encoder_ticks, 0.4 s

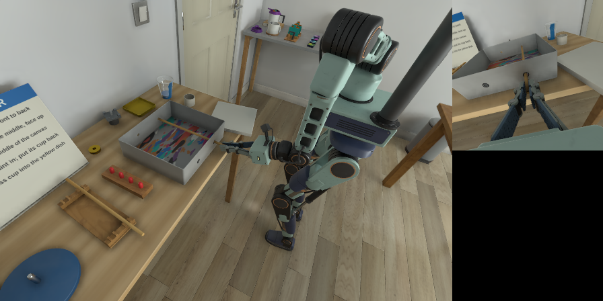R joints -73 66 1 120 -109 71 6, 383 322 42, 93 -1 -38, -1 -100 0, 8. Torso joints 410. Base. Camera 157 910 641, 25 -67 -70, -89 -44 9
1223,2800,2062,3418,813,2852,2115,8,410,0,0,2048

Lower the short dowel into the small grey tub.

1231,2800,2054,3413,801,2846,2113,0,410,0,0,2048
